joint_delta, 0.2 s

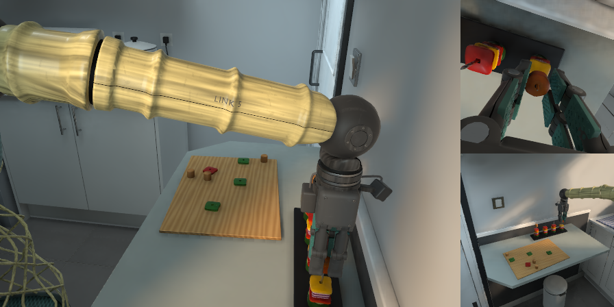R joints 115 45 38 52 -54 -76 16, 893 -652 116, 0 1 -100, -37 -93 -1, 27. Torso joints 685. Camera 637 -1072 525, 20 88 -43, 98 -22 1

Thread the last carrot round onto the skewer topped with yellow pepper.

R480505512502491514503498
